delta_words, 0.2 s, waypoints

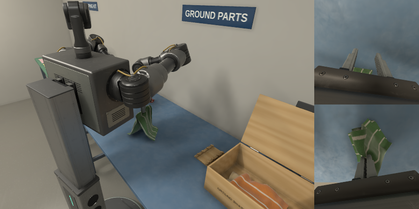R -97 629 1031, 0 100 1, 78 0 -62, 3. L -284 671 1166, 0 100 0, 62 0 79, 45. Base. Camera 803, -1 49 87, 100 1 0

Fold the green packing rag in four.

R right 1 up 24 away 1 tipaway 0 close 3 L right 0
